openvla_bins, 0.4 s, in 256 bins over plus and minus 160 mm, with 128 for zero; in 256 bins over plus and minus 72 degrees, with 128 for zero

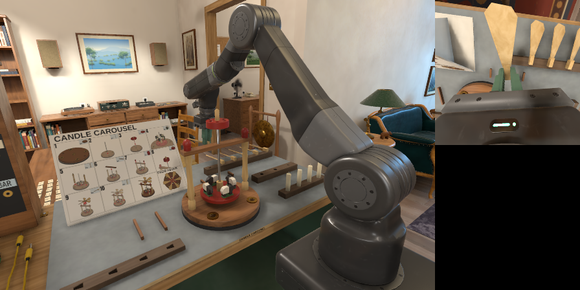R -47 -16 1005, -4 92 39, 72 -24 65, 12. Base. Camera 1319, -4 -95 -31

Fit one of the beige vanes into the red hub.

124 77 70 126 82 114 0 128 128 128
